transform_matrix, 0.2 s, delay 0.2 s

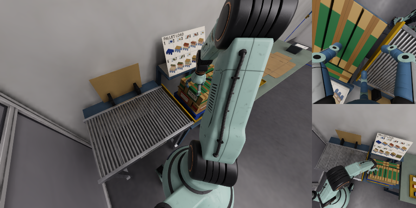R 343 -346 178, -1 -13 -99, 0 99 -13, 99, tips 0 -65 146, 46 27 147, -46 27 146. Base. Head -31 55. Camera 32 171 748, 49 -30 -82, -52 -85 0
matrix: -1.000 -0.003 -0.013 0.343 -0.002 0.991 -0.130 -0.346 0.013 -0.130 -0.991 0.178; gripper: 0.099; thumb: 0.000 -0.065 0.146; index: 0.046 0.027 0.147; middle: -0.046 0.027 0.146
base: 0.000 0.000 0.000
head: -0.547 0.959

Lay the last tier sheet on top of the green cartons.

matrix: -0.990 0.143 0.020 0.378 0.140 0.987 -0.083 -0.292 -0.032 -0.080 -0.996 0.248; gripper: 0.072; thumb: 0.000 -0.047 0.147; index: 0.036 0.021 0.147; middle: -0.035 0.021 0.146
